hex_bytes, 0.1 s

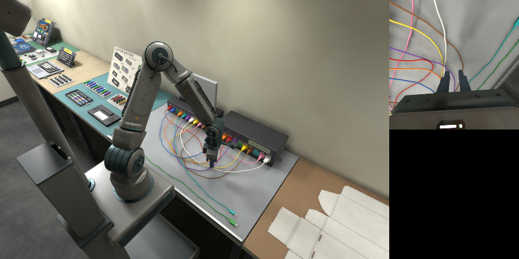R 79 805 680, 0 100 1, -18 1 -98, 21. Base. Camera 890, 0 66 75, 100 1 0

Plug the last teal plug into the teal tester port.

8AD8F28017FC7F78A0CF7800800800
